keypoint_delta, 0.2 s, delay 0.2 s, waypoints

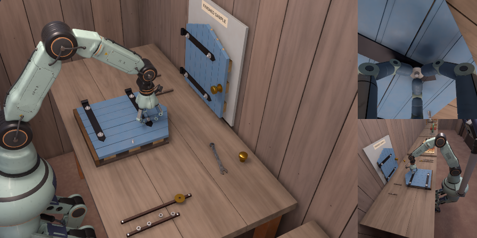R -116 1016 1182, 0 100 0, 44 0 -90, 17, tips 0 -17 132, 14 7 132, -15 8 132. Base. Camera 1070, 1 65 76, 100 -2 0

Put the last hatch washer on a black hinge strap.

R500505500501500496498500504t500501499i498500499m501500499 B500500500
